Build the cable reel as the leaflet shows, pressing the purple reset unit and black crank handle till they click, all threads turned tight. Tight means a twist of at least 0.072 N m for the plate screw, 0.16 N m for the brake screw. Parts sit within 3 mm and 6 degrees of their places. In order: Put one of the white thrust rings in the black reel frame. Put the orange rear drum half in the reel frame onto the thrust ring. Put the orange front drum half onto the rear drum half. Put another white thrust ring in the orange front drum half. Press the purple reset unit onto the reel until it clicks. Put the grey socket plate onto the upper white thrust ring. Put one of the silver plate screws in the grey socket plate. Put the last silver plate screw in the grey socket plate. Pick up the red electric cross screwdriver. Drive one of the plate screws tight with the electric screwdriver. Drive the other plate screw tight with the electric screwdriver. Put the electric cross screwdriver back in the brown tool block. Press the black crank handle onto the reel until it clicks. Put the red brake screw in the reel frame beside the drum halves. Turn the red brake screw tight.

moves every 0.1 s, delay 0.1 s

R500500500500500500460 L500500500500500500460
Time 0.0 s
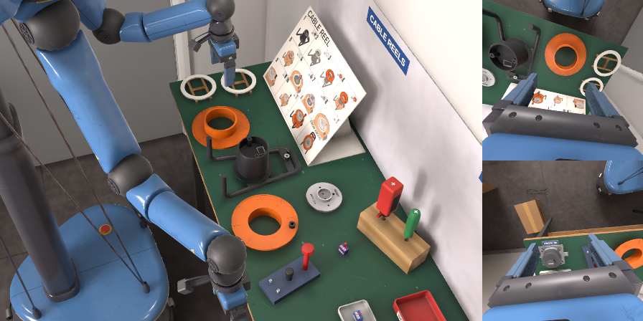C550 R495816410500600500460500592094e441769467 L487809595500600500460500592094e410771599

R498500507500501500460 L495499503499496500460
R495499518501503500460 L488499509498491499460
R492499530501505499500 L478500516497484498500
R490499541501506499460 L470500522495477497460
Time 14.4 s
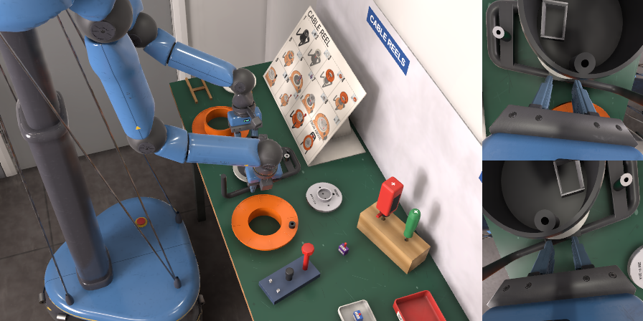C550 R515864534493596528597500525040e443783510 L505864571508596472403501475040e428778605

R503466501501495501500 L496466498499495500500
R505457504502490501500 L493458496498491500500
R506453507503487501500 L492453496497488499500
R505453509503486501500 L491453497497486499500
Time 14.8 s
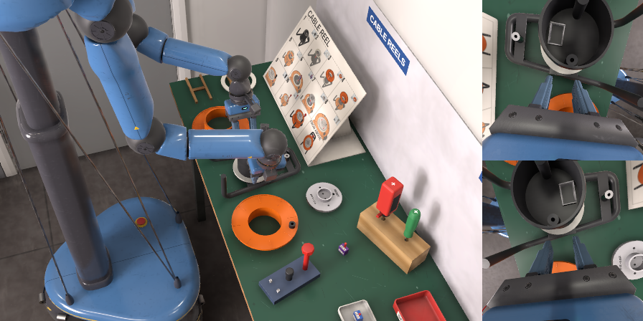C550 R516849535489595530594500534040e444783511 L503849570511595470406500466040e418781607

R502458517503485502500 L487458503497485499500
R497465526503484502500 L482465512497484499500
R491476536502484501500 L476477523498484499500
R487487543500485501500 L471488531499484500500
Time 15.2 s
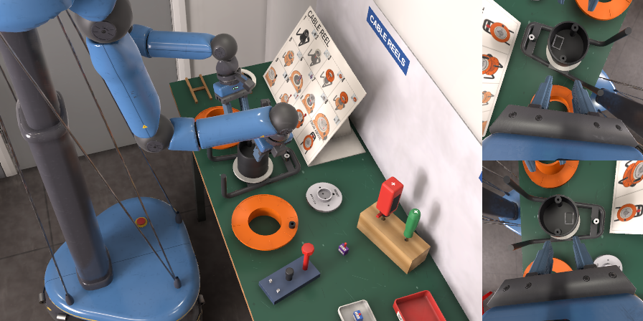C550 R516832543481593530584499555040e449782513 L497832573520593470416500445040e405783610

R484498546500485501500 L469498535500484500500
R483506547500485500500 L470506535500485500500
R484514546501485500500 L471515533500485500500
R485521544501485500500 L473522530501485500500
